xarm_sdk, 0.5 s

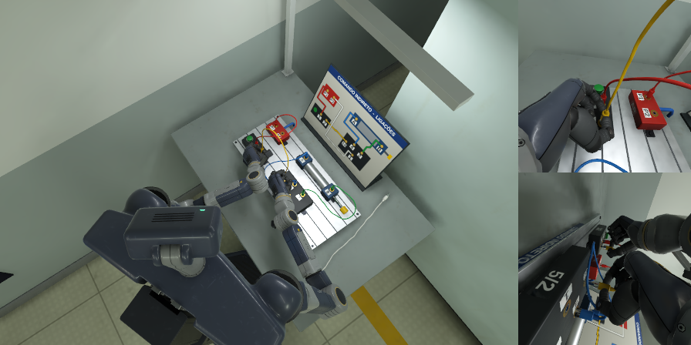R 509 16 84, 87 -2 -49, 8 99 11, 1, tips 17 35 106, 18 56 108, 7 45 62, -10 43 56, -22 42 51. L 561 160 72, 71 -8 -70, -13 -99 -2, 2, tips 18 -34 107, 19 -57 107, 6 -45 62, -10 -43 56, -22 -42 51. Base. Camera 40 -230 1382, 30 24 -92, 54 -84 -4
right.set_servo_cartesian([508.9, 16.2, 84.2, 167.1, 59.7, 164.1])
right.set_gripper_position(7)
right.move_thumb(16.5, 34.9, 106.2)
right.move_index(18.4, 56.4, 108.1)
right.move_middle(6.8, 44.9, 62.4)
right.move_ring(-10.3, 43.0, 56.1)
right.move_little(-21.9, 41.5, 51.2)
left.set_servo_cartesian([560.9, 159.6, 72.1, -178.5, -45.7, -8.6])
left.set_gripper_position(21)
left.move_thumb(17.9, -33.5, 106.9)
left.move_index(18.6, -56.9, 107.3)
left.move_middle(6.5, -44.9, 62.3)
left.move_ring(-10.1, -43.1, 55.8)
left.move_little(-21.9, -41.9, 50.9)
base.move(0.0, 0.0, 0.0)

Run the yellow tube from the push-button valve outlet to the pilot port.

right.set_servo_cartesian([509.3, 16.7, 78.1, 166.9, 59.7, 164.1])
right.set_gripper_position(0)
right.move_thumb(17.6, 40.8, 103.2)
right.move_index(20.0, 48.9, 104.6)
right.move_middle(6.8, 44.9, 63.2)
right.move_ring(-10.4, 43.3, 56.0)
right.move_little(-21.3, 40.9, 52.0)
left.set_servo_cartesian([560.8, 159.3, 70.6, -178.5, -45.6, -8.7])
left.set_gripper_position(5)
left.move_thumb(18.9, -46.0, 100.6)
left.move_index(21.2, -44.9, 100.3)
left.move_middle(6.5, -44.9, 62.2)
left.move_ring(-10.2, -43.3, 55.7)
left.move_little(-21.5, -41.9, 50.9)
base.move(0.1, 0.1, 0.0)
